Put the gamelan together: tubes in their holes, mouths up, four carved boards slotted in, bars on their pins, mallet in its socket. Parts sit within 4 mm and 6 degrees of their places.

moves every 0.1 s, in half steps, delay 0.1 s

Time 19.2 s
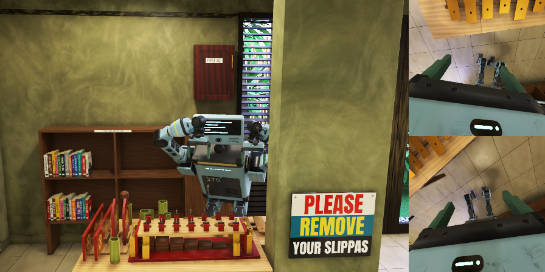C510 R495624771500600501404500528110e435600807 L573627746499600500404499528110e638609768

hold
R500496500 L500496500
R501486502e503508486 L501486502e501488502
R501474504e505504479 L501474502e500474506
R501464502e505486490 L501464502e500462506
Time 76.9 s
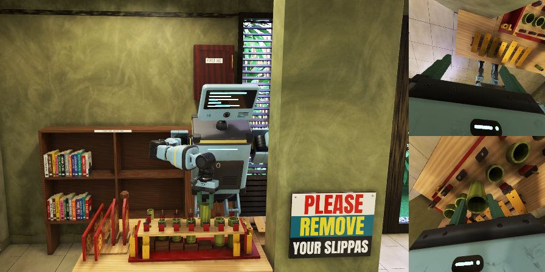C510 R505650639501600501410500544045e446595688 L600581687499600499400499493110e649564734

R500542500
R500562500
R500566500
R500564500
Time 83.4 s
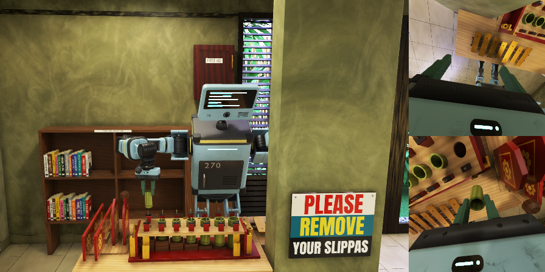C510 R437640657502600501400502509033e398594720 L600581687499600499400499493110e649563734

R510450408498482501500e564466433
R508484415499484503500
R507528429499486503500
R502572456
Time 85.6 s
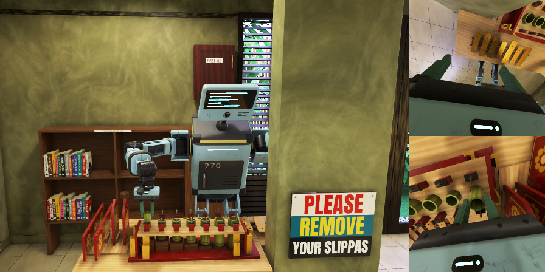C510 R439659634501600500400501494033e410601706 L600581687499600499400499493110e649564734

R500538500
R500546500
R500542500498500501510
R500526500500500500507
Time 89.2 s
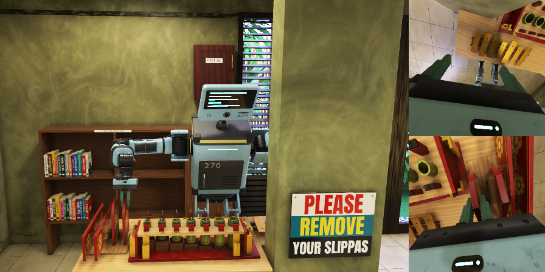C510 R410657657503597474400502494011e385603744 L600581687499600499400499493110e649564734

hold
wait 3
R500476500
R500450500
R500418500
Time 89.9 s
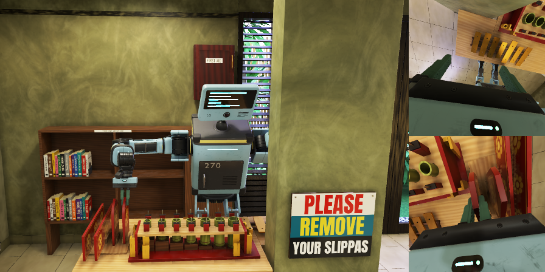C510 R409650657503597475400501494011e385603744 L600581686499600499400499493110e649564734

R500398500e503476492
R500388500e506470487 Le501494502
R504390499e510472481
R506394500e511474479
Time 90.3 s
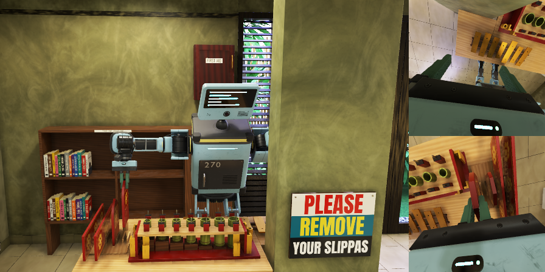C510 R409629657503597475400501494011e386597742 L600581687499600499400499493110e649563734

R515394499
R545418495
R580448491498500501500
R603474488
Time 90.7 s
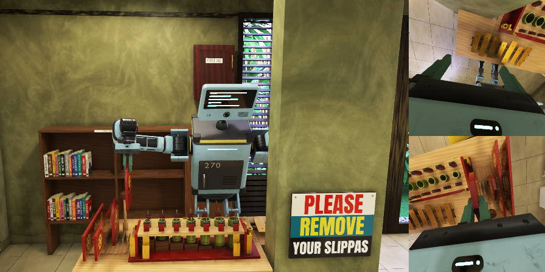C510 R422611656502597474400501494011e390591734 L600581687499600499400499493110e649563734

R607490489e527478458
R610498490497500499500e531476454
R610498490e534476455
R610498490
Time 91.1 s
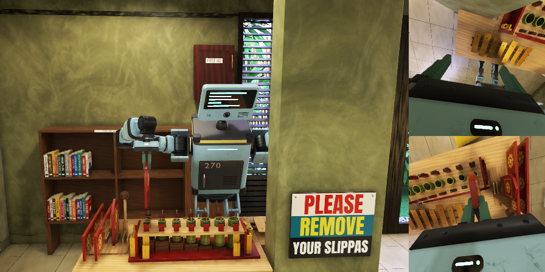C510 R442610654502596473400501494011e397586725 L600581687499600499400499493110e649563734

R610500490498500501500
R609498488
R609500488
R610498490497500499500e562476448
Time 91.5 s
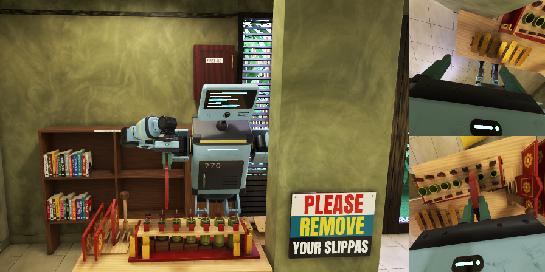C510 R469611651502596473400500494011e408582712 L600581687499600499400499493110e649563734

R608498491e564474454
R608496491497498499500
R608500491
R610498490498500501500
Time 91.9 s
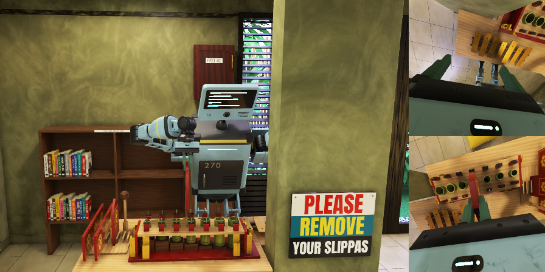C510 R489610649502596471400500493011e423577702 L600581687499600499400499493110e649563734

R610498490
R610498490497500499500e591480469
R608498491
R608498491
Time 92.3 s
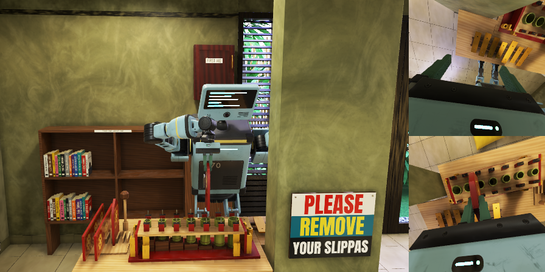C510 R516610647502596471400500494011e444574694 L600581687499600499400499493110e649563734

R608498491498498501500
R608498491496500501500
R608500491
R604510492497500499500
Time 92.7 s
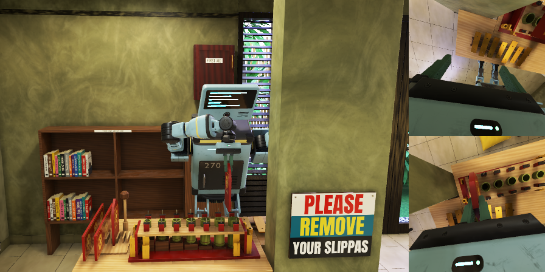C510 R536610645501595469400499494011e467573692 L600581686499600499400499493110e649563734

R598526492
R570558492
R537582496
R512580498
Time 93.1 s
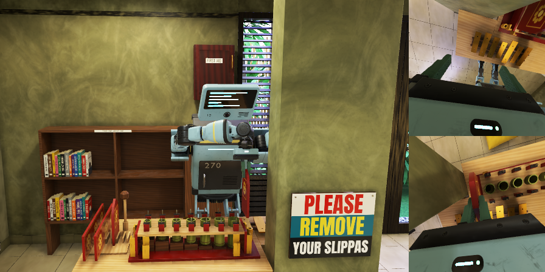C510 R552622643501595469400500494011e481579691 L600581687499600499400499493110e649563734

R502560499
R498532501
hold
hold
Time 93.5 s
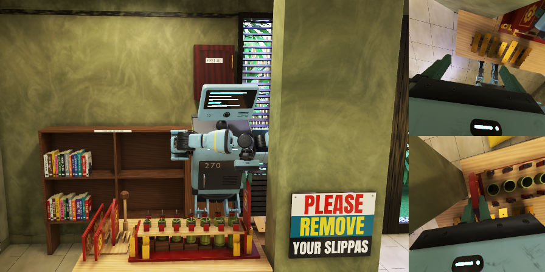C510 R553630643502595469400500494011e480583690 L600581687499600499400499493110e649563734

hold
R494506500498500501500
R489512500
R491514499
R496514500
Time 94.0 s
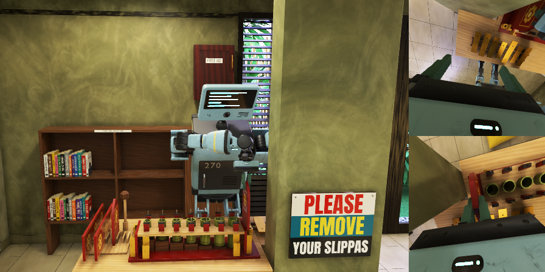C510 R551632643502595468400500494011e478584689 L600581687499600499400499493110e649563734

R500514500
R500512500
R499508503500500504500
R498504505
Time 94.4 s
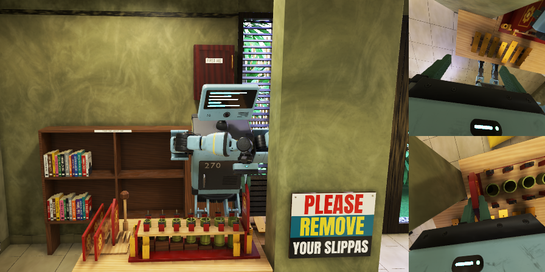C510 R551634643502595468400500494011e479585689 L600581687499600499400499493110e649563734

R497506503501500502500
R497510497505500502500
R500512489507500502500
R501510487510500503500
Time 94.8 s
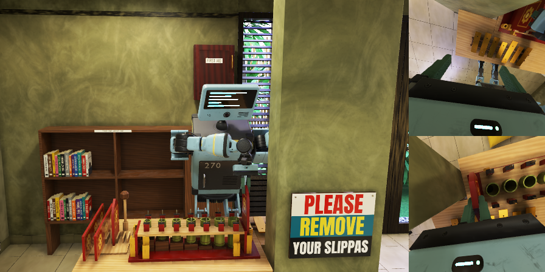C510 R551636643502595470400500494011e479587689 L600581687499600499400499493110e649563734

R501506491
hold
R500498500
hold
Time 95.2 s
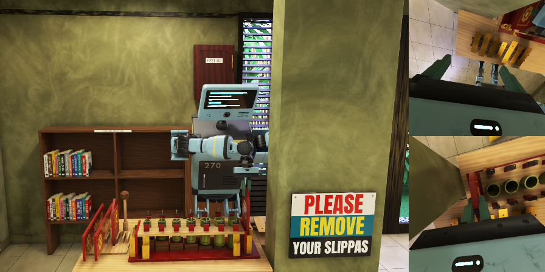C510 R551637642501596473400500494011e481588689 L600581687499600499400499493110e649563734

R499502498500500500500
R499518498
R499540498
R500560500
R499568498503500501500
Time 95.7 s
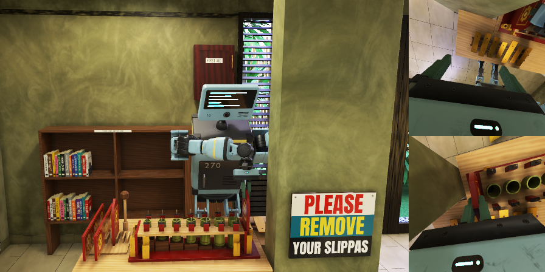C510 R551643641502596473400500494011e481592688 L600581687499600499400499493110e649563734

R499564498
R500550500
R501528502
R500508500
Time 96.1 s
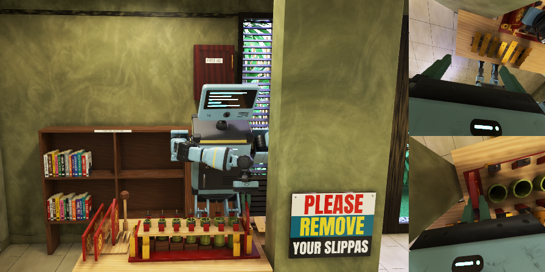C510 R551656641501597475400500494011e481598687 L600581686499600499400499493110e649563734

hold
hold
R500502500500500500514
hold
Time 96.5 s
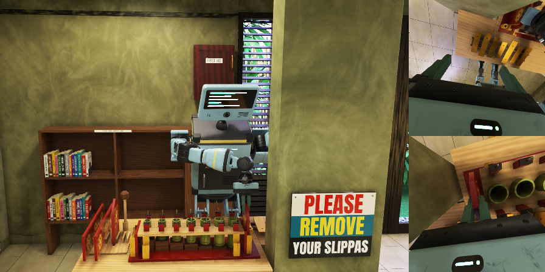C510 R552656641501597475400500494018e481598687 L600581687499600499400499493110e649563734

hold
hold
R500494500
R500468500
R498438501
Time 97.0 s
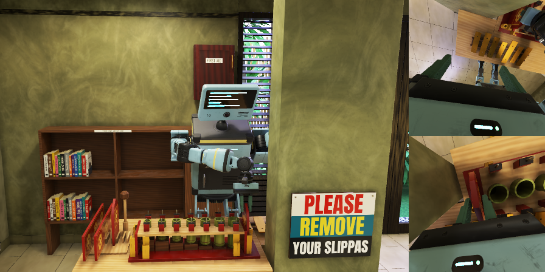C510 R552655641501597475400500494025e481596688 L600581687499600499400499493110e649563734

R482418505502500499500
R463416510504500499500
R432442518504500500500e428458498
R407472525507500502506
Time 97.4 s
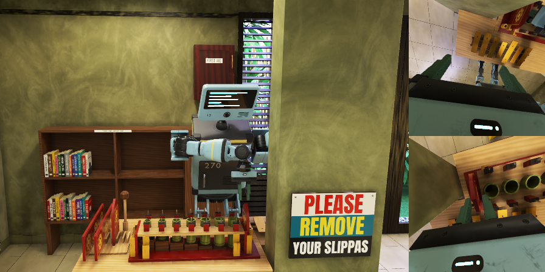C510 R546638642502597476400500493025e472587688 L600581687499600499400499493110e649563734

R393494528509500501500
R391502529508500499500
R391506529506500500500
R391506529507500502500
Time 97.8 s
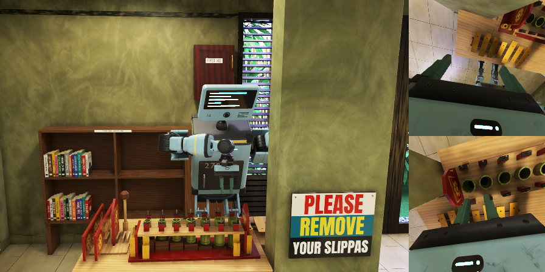C510 R520637649502598481400501493031e448586689 L600581687499600499400499493110e649563734

R392504531509500501500
R392504531509500501500
R391504529509500501500e408506540
R391504529507500502500e409504548
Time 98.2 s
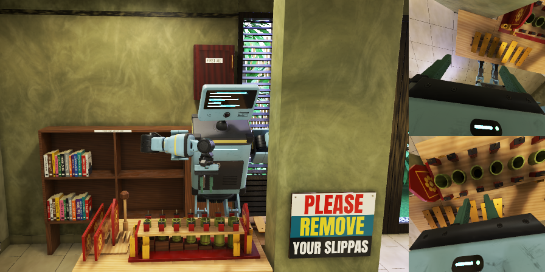C510 R497638656502599486400501493031e427588697 L600581687499600499400499493110e649563734

R391504529507500502500e413506553
R391504529509500501500
R391502529509500501500
R392504531507500502500
